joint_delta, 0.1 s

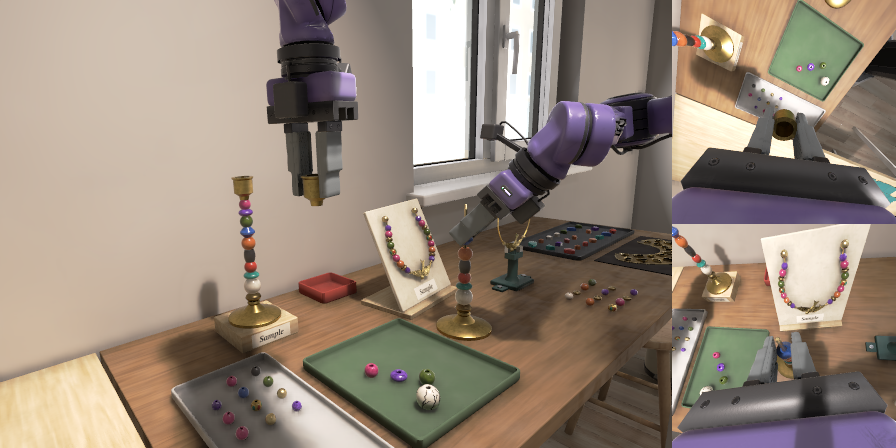R joints 83 26 88 121 -108 -109 -53, 489 -1 164, 71 5 -71, 7 -100 0, 23. L joints 148 21 18 87 -6 -82 137, 551 263 268, 0 0 -100, -99 -12 0, 30. Torso joints 760. Base. Camera 192 621 332, 66 -72 -22, -74 -67 -5

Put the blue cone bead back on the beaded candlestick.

R494502495500489505499496 L499500500501499501500470 T501 B500500500
